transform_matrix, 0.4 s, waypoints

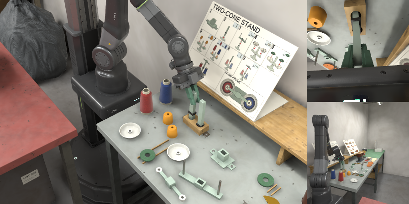R 507 98 927, 50 0 -87, 1 100 0, 14. Base. Camera 1271 -694 1888, -59 46 -66, 61 79 -1
matrix: -0.866 0.007 0.500 0.507 0.007 1.000 -0.002 0.098 -0.500 0.002 -0.866 0.927; gripper: 0.014
base: 0.000 0.000 0.000

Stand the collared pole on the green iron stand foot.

matrix: -0.865 0.007 0.502 0.516 0.007 1.000 -0.001 0.097 -0.502 0.003 -0.865 1.071; gripper: 0.000
